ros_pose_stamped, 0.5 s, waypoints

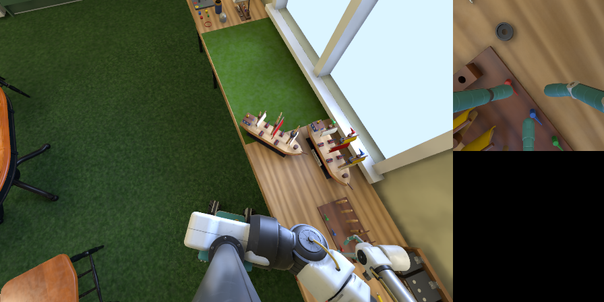R 57 -562 121, 0 0 -100, 59 81 0, 45, tips 0 -28 199, 25 14 200, -25 14 200. Base. Camera 26 0 1192, 35 8 -93, 21 -98 -1
pose: {position: {x: 0.0567, y: -0.5622, z: 0.1210}, orientation: {x: -0.309, y: -0.951, z: -0.001, w: 0.003}}
gripper: {position: 0.0445}
thumb: {thumb_x: 0.0000, thumb_y: -0.0285, thumb_z: 0.1990}
index: {index_x: 0.0250, index_y: 0.0143, index_z: 0.1995}
middle: {middle_x: -0.0249, middle_y: 0.0144, middle_z: 0.1997}
base: {forward: 0.0000, left: 0.0000, turn_left: 0.000}

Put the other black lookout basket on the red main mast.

pose: {position: {x: -0.0404, y: -0.5979, z: 0.0466}, orientation: {x: -0.239, y: -0.971, z: 0.001, w: 0.004}}
index: {index_x: 0.0250, index_y: 0.0144, index_z: 0.1995}
middle: {middle_x: -0.0254, middle_y: 0.0141, middle_z: 0.1996}
